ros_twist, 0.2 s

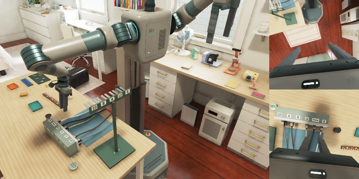R -161 -536 176, 1 -20 -98, -99 -11 1, 34. L 521 -25 719, 0 0 -100, 0 100 0, 128. Base. Camera 912 -833 979, -64 55 -54, 65 76 0

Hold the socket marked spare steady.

right_twist: {linear: {x: 0.000, y: 0.000, z: 0.000}, angular: {x: 0.00, y: 0.00, z: 0.00}}
right_gripper: {position: 0.034}
left_twist: {linear: {x: 0.000, y: 0.000, z: 0.000}, angular: {x: 0.00, y: 0.00, z: 0.00}}
left_gripper: {position: 0.128}
cmd_vel: {linear: {x: 0.000, y: 0.000}, angular: {z: 0.00}}
